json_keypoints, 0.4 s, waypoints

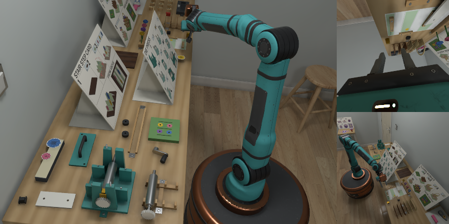R 120 -778 930, -17 -74 -65, 97 -23 0, 44. Camera 801 752 1783, -28 -69 -66, -95 30 9
{"arm": {"points": [140.6, -688.9, 1007.6, 88.6, -770.6, 929.7, 151.0, -785.4, 930.0]}}

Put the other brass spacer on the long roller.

{"arm": {"points": [98.5, -807.7, 982.4, 35.7, -878.4, 901.9, 95.1, -902.3, 902.0]}}
